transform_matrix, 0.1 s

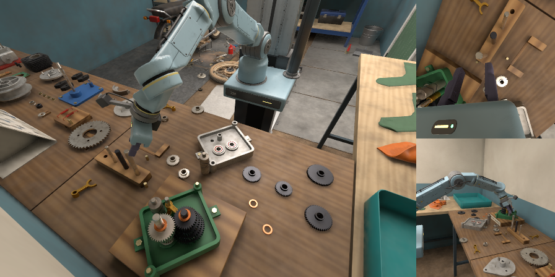R 795 -87 166, 36 -40 -84, -74 -68 0, 40. Base. Camera 1006 273 538, -60 -35 -72, -48 88 -3
matrix: 0.570 -0.737 0.364 0.795 -0.620 -0.676 -0.398 -0.087 0.539 0.001 -0.842 0.166; gripper: 0.040
base: 0.000 0.000 0.000

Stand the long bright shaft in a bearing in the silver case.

matrix: 0.626 -0.649 0.433 0.810 -0.538 -0.761 -0.362 -0.100 0.565 -0.007 -0.825 0.167
